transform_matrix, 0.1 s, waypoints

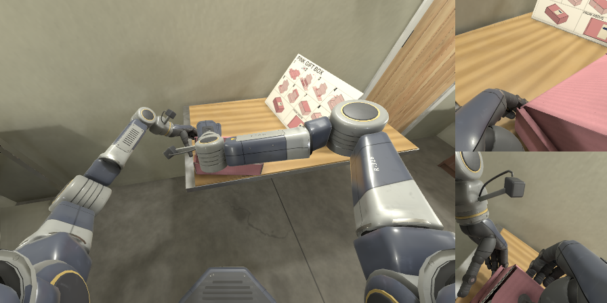R 544 81 933, 40 7 -91, 90 14 40, 22, tips 17 34 121, 20 71 124, 4 70 123, -12 75 122, -28 77 109. L 615 130 827, -38 -54 -75, -90 39 17, 96, tips 15 12 123, 21 -106 124, 4 -106 125, -13 -107 122, -28 -104 102. Base. Head 0 49. Camera 112 1 1370, 66 0 -75, 0 -100 0
right matrix: -0.158 0.903 0.398 0.544 0.987 0.142 0.068 0.081 0.005 0.404 -0.915 0.933; gripper: 0.022; thumb: 0.017 0.034 0.121; index: 0.020 0.071 0.124; middle: 0.004 0.070 0.123; ring: -0.012 0.075 0.122; little: -0.028 0.077 0.109
left matrix: -0.203 -0.904 -0.377 0.615 -0.740 0.394 -0.545 0.130 0.641 0.169 -0.749 0.827; gripper: 0.096; thumb: 0.015 0.012 0.123; index: 0.021 -0.106 0.124; middle: 0.004 -0.106 0.125; ring: -0.013 -0.107 0.122; little: -0.028 -0.104 0.102
base: 0.000 0.000 0.000
head: -0.001 0.851

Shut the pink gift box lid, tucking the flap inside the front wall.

right matrix: -0.160 0.849 0.505 0.550 0.987 0.136 0.083 0.080 0.002 0.511 -0.859 0.928; gripper: 0.003; thumb: 0.016 0.036 0.121; index: 0.020 0.058 0.123; middle: 0.004 0.063 0.124; ring: -0.012 0.063 0.122; little: -0.028 0.066 0.109
left matrix: -0.194 -0.907 -0.374 0.615 -0.737 0.387 -0.554 0.129 0.647 0.168 -0.744 0.826
base: 0.000 0.001 0.000
head: 0.009 0.852
